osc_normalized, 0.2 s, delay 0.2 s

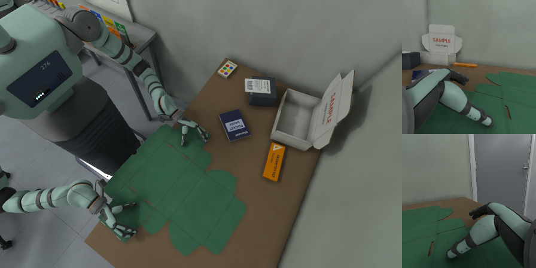R 590 -201 800, 67 49 -56, 70 -68 23, 81, tips 17 -7 104, 18 89 104, 3 90 105. L 614 161 800, 59 -58 -56, -79 -57 -23, 81, tips 18 10 104, 18 -89 104, 3 -90 105. Base. Camera 806 -107 1574, -22 37 -90, 85 53 1

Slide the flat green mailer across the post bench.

[-0.054, 0.010, 0.004, 0.001, -0.003, 0.015, -1.00, 0.008, -0.009, -0.003, 0.000, 0.000, 0.000, 0.000, 0.000, 0.000, -0.083, 0.018, 0.000, -0.002, 0.006, 0.032, -1.00, -0.009, 0.000, -0.006, 0.000, 0.000, 0.000, 0.000, 0.000, 0.000, 0.000, 0.000, 0.000]
